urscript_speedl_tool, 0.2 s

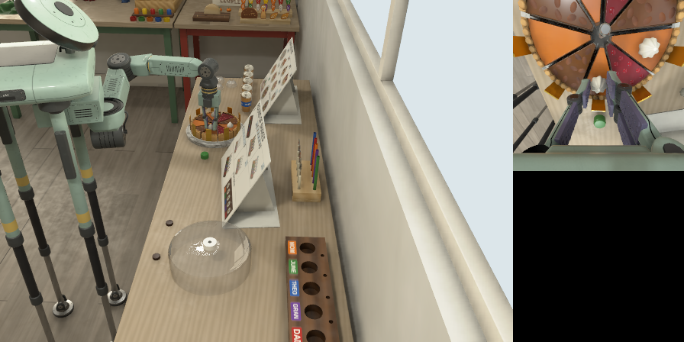R -173 963 1739, 0 100 0, 99 0 -15, 24. Base. Camera 1045, 1 57 82, 100 -2 0

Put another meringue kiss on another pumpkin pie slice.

speedl(in_tool([0.001, -0.001, 0.043, 0.00, 0.00, 0.00]), a=5)
rq_move(207)
set_base([0.000, 0.000, 0.00])
